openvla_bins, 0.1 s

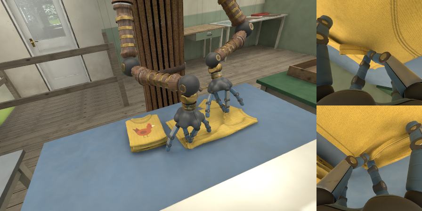R 149 158 769, 11 84 54, 43 45 -79, 0, tips 0 -14 183, 116 0 177, 0 5 182, -116 0 177. L 377 20 908, 27 96 6, -25 1 97, 0, tips 0 6 180, 116 0 177, -3 -8 183, -116 0 177. Base. Camera 586, -11 -84 -54

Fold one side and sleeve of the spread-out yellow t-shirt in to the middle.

128 127 127 126 129 127 0 128 128 128 128 128 128 128 128 128 128 128 128 128 128 128 128 128 128 1 128 128 128 128 128 128 128 128 128 128 128 128 128 128 128
